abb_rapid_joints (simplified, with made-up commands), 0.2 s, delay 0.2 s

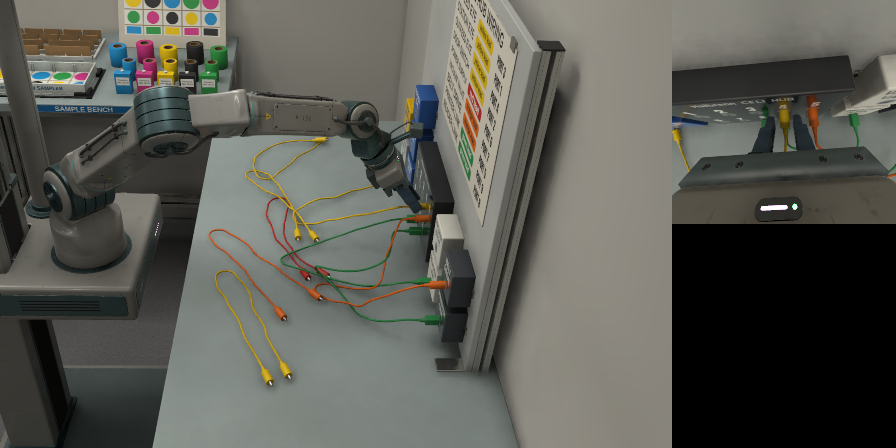R joints 46 46 68 89 -66 44 39, 731 -43 139, 58 1 -81, 1 -100 0, 25. Torso joints 444. Base. Camera 494 -1257 968, 5 81 -59, 100 -4 4
MoveAbsJ [46.2,46.3,67.9,89.3,-66.2,44.2,38.8], v10, fine, tool0;
g_MoveTo 25.2;
Set_torso [444.3];
Set_base [0.0,0.0,0.0];

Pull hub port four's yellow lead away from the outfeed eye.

MoveAbsJ [49.9,42.7,74.1,92.5,-61.5,48.7,36.8], v200, fine, tool0;
